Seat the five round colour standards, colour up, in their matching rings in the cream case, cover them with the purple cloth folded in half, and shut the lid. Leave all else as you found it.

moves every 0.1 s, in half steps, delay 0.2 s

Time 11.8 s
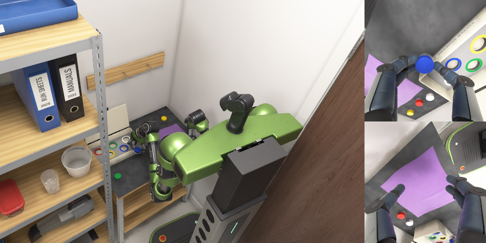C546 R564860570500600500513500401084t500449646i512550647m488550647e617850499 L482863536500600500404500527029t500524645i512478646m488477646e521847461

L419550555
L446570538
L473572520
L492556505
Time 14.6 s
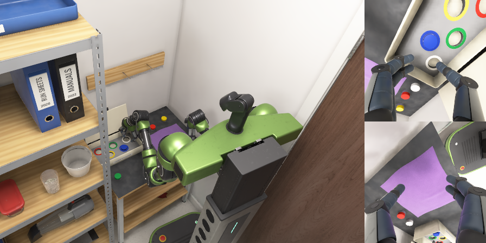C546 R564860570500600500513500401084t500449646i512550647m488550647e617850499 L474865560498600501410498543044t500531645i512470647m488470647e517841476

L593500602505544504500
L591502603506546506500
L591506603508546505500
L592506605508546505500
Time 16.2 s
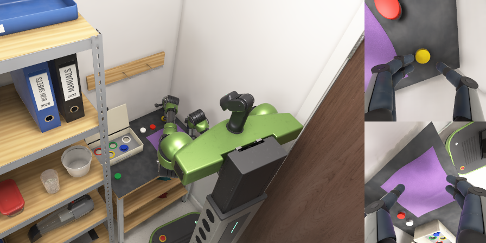C546 R564860570500600500513500401084t500449646i512550647m488550647e617850499 L524876620496599514476485596044t500531645i512470647m488470647e531816509

hold
hold
hold
hold
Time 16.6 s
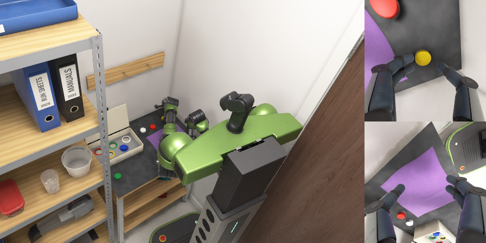C546 R564860570500600500513500401084t500449646i512550647m488550647e617850499 L524876620496599515476485596044t500531645i512470647m488470647e531816509

hold
L498496497
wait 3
L498516497
L498532497t500497500i500504500m500504500
L498542497t500496500i500505500m500505500
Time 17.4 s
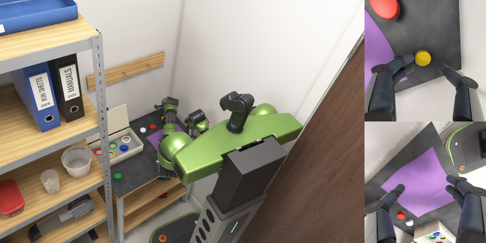C546 R564860570500600500513500401084t500449646i512550647m488550647e617850499 L524876620496599515476485596044t500531645i512470647m488470647e530816509

L499540496t500496500i500505500m500505500
L499528496t500496500i500505500m500505500
Lt500496500i500505500m500505500
Lt500501500i500505500m500505500
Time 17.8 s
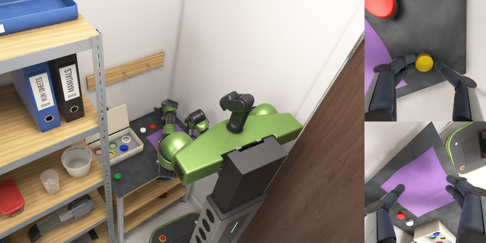C546 R564860570500600500513500401084t500449646i512550647m488550647e617850499 L524883620496599514476485596035t500527645i512474647m488474647e530815510

Lt500499500i500501500m500501500
L499498498t500493498i500504498m500504498
L499492498t500487497i500507498m500507498
L497474495t500487496i500509497m500509497
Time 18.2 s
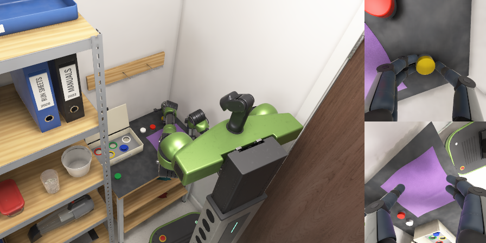C546 R564860570500600500513500401084t500449646i512550647m488550647e617850499 L524884620496599515476485596033t500527645i512477647m488477647e530815510

L489454486500496500500t500488496m500510497
L464442459501490502500i500510497m500511497
L436442432501482502500t500489497
L417448409500476500500
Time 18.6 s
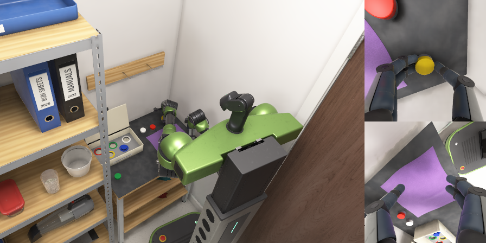C546 R564860570500600500513500401084t500449646i512550647m488550647e617850499 L522879618495599515474485595030t500524644i512477646m488476646e530819506

L408452400500474500500
L405458395498472501500
L405460395498472501500
L405464395498472501500
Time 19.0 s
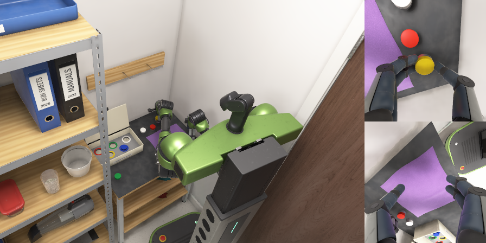C546 R564860570500600500513500401084t500449646i512550647m488550647e617850499 L509871605494599515463484591030t500524645i512477646m488476646e525831493

L402466394498472501500
L404468393498474501500
L403470391500474500500
L403472391500472500500
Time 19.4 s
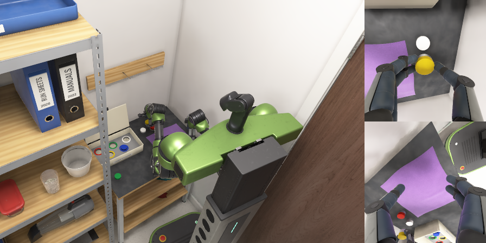C546 R564860570500600500513500401084t500449646i512550647m488550647e617850499 L493865587491599513449484584030t500524645i512477646m488476646e521838482

L403476391500472500500
L403482391500472500500
L403488391500472500500
L403492391500472500500
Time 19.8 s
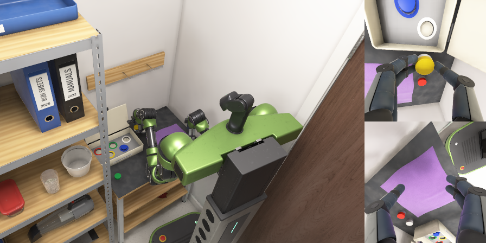C546 R564860570500600500513500401084t500449646i512550647m488550647e617850499 L477861570489599512436484575030t500524645i512477646m488477646e518843472

L403496391498470501500
L405502390497470499500
L407512394498472501500
L416536404498474501500
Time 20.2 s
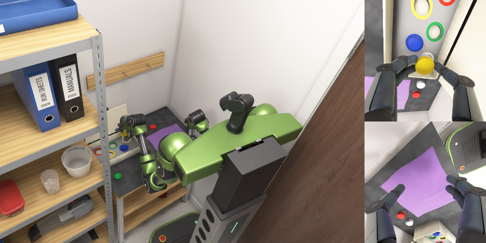C546 R564860570500600500513500401084t500449646i512550647m488550647e617850499 L460860551488599511424484563030t500524645i512477646m488476646e515845464

L430558422498478501500
L456570450
L478566474
L496546491
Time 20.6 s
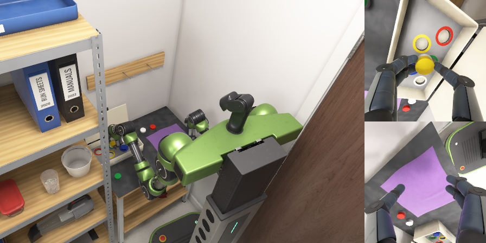C546 R564860570500600500513500401084t500449646i512550647m488550647e617850499 L447867536487599508416485552030t500524645i512477646m488477646e515847457

hold
hold
hold
hold
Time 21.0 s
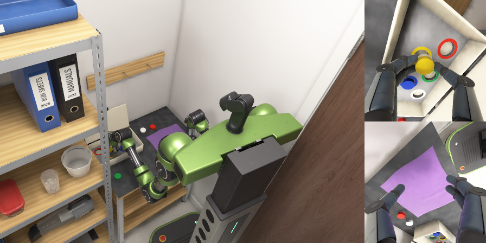C546 R564860570500600500513500401084t500449646i512550647m488550647e617850499 L445874534487599507415485551030t500524645i512477646m488476646e516848455

hold
hold
hold
L503498501
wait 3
L501504497
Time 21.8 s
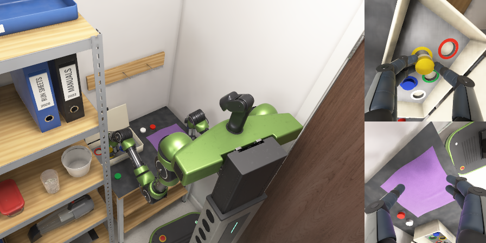C546 R564860570500600500513500401084t500449646i512550647m488550647e617850499 L445874535486599507415484551030t500524645i512477646m488476646e516848455

L502512496
L502522496
L502528496t500492498i500508498m500509498
L501526497t500497499i500503499m500503499
L501520497t500501500i500499500m500499500
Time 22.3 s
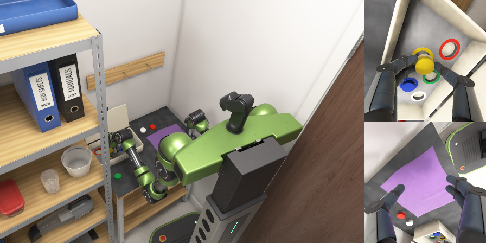C546 R564860570500600500513500401084t500449646i512550647m488550647e617850499 L445877534486599507415484551030t500524645i512477646m488476646e517848454

Lt500502500i500498500m500498500
Lt500503500i500497500m500497500
L502498499
L502492499t500501500i500498500m500498500
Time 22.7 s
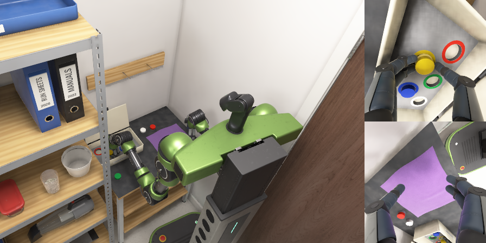C546 R564860570500600500513500401084t500449646i512550647m488550647e617850499 L445880534486599507415485551034t500526645i512475646m488475647e517849453

L502478499
L503458498500498500500t500502500i500496500m500497500
L508430487499494498500t500503500
L515410471499486496500
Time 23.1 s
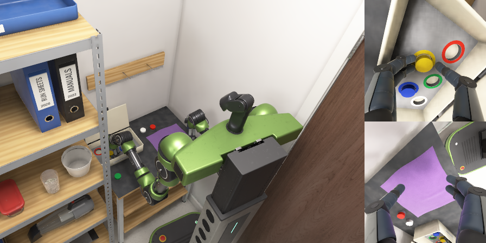C546 R564860570500600500513500401084t500449646i512550647m488550647e617850499 L445878534486599508415484551038t500528645i512473646m488472647e517848454

L527420446498476494500t500502501
L538444423496466491500
L550478405495458489500
L558498395494456487500
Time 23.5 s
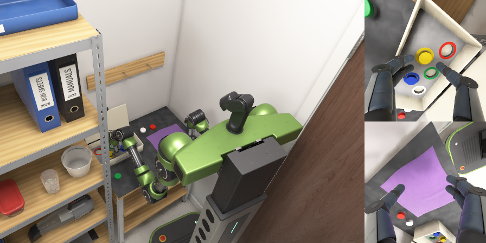C546 R564860570500600500513500401084t500449646i512550647m488550647e617850499 L448866529488599506411486543044t500531645i512470646m488470647e517848453

L557504386494454487500
L552502382496456486500
L542518392497460488500
L531540408498468489500
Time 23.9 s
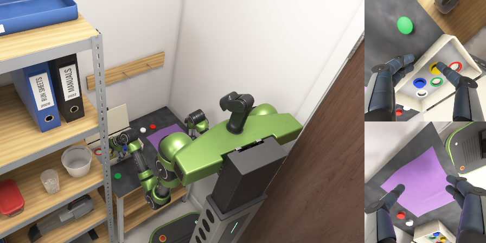C546 R564860570500600500513500401084t500449646i512550647m488550647e617850499 L457864511494600502402494520044t500531646i512470646m488470647e524850444

L520556439497478492500
L510558467
L504542488
hold
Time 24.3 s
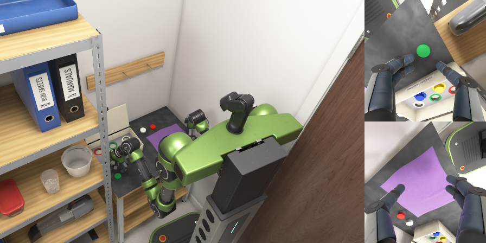C546 R564860570500600500513500401084t500449646i512550647m488550647e617850499 L462871497499600500400499502044t500531646i512470646m488470647e530851436

hold
hold
hold
L499516498
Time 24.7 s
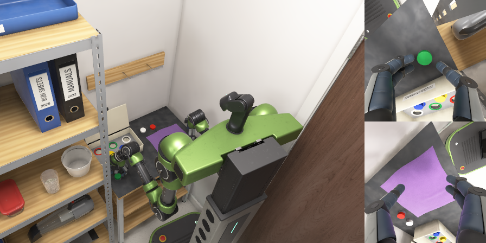C546 R564860570500600500513500401084t500449646i512550647m488550647e617850499 L462875497500600500400500501044t500531646i512470646m488470647e531851435

L499534498t500495500i500504500m500504500
L501544497i500505500m500505500
L502544499t500494500m500505500
L502530499t500494500i500505500m500505500
L502516499t500494500i500505500m500505500
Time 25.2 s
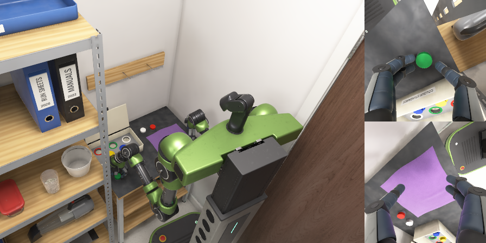C546 R564860570500600500513500401084t500449646i512550647m488550647e617850499 L462880497500600499400500501037t500527646i512473646m488473647e532851433

Lt500497500i500505500m500501500
Lt500495498i500503499m500504499
L502498499t500490496i500506498m500507498
L500494500t500486495i500509497m500511497
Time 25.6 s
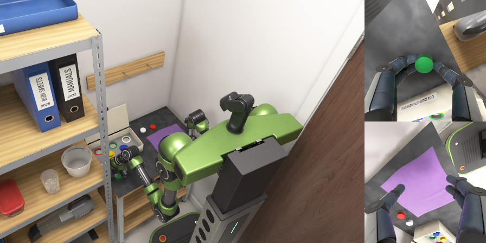C546 R564860570500600500513500401084t500449646i512550647m488550647e617850499 L462883497500600500400500501031t500524646i512476647m488475647e532851432

L502476499
L499454503i500510497m500511497
L495428522
L490410547500498500500t500488496
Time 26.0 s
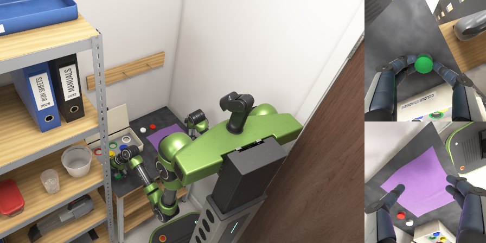C546 R564860570500600500513500401084t500449646i512550647m488550647e617850499 L462879497500600500400500501029t500522645i512476646m488476647e532851433

L484410577500496500500
L477422601499494498500
L472442618499492498500
L469458628500492500500
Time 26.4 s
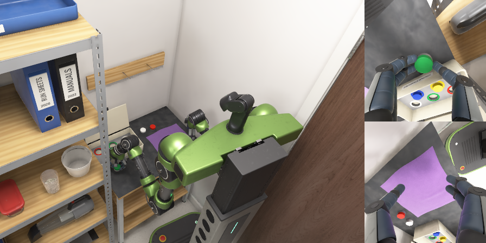C546 R564860570500600500513500401084t500449646i512550647m488550647e617850499 L459866508500600500400500499029t500522645i512476646m488476647e522850446

L465474633500490500500
L462486632500490500500
L460496633501490502500
L463508629503492501500
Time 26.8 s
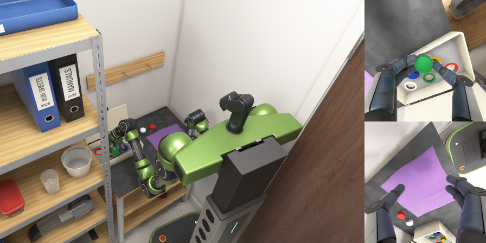C546 R564860570500600500513500401084t500449646i512550647m488550647e617850499 L453861530500600499400500494029t500522645i512476646m488476647e511844466

L468534612503492501500
L476562587503494501500
L486574552
L494568523
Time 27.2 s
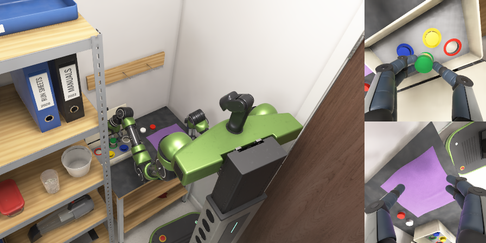C546 R564860570500600500513500401084t500449646i512550647m488550647e617850499 L447866549501600499401500489029t500522645i512476646m488476647e505836480

L499546506
hold
hold
L501502497
